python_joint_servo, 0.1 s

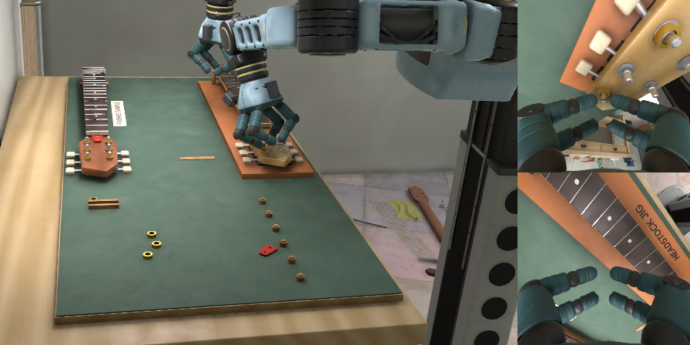R joints 113 55 -122 104 -80 75 82, 474 -266 102, 0 0 -100, -78 63 0, 13, tips 19 -15 109, 19 15 109, -19 14 109, -19 -14 109. L joints 92 13 -107 89 -76 97 -65, 383 69 62, -29 34 -90, -76 -65 0, 13, tips 19 15 109, 19 -15 109, -19 -14 109, -19 14 109. Torso joints 714. Base. Camera 580 1346 574, -12 -91 -40, -99 10 7
right.servo_j([1.974, 0.967, -2.125, 1.815, -1.404, 1.309, 1.440])
right.gripper.move(0.013)
right.move_thumb(0.019, -0.015, 0.109)
right.move_index(0.019, 0.015, 0.109)
right.move_middle(-0.019, 0.014, 0.109)
right.move_ring(-0.019, -0.014, 0.109)
left.servo_j([1.612, 0.228, -1.868, 1.556, -1.327, 1.698, -1.132])
left.gripper.move(0.013)
left.move_thumb(0.019, 0.015, 0.109)
left.move_index(0.019, -0.015, 0.109)
left.move_middle(-0.019, -0.014, 0.109)
left.move_ring(-0.019, 0.014, 0.109)
torso.move(0.714)
base.move(0.000, 0.000, 0.000)

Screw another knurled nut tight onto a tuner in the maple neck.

right.servo_j([1.977, 0.967, -2.124, 1.816, -1.402, 1.312, 1.440])
right.move_thumb(0.019, -0.015, 0.110)
right.move_index(0.019, 0.014, 0.109)
left.servo_j([1.590, 0.343, -1.842, 1.548, -1.159, 1.566, -0.624])
left.move_middle(-0.019, -0.014, 0.108)
torso.move(0.713)
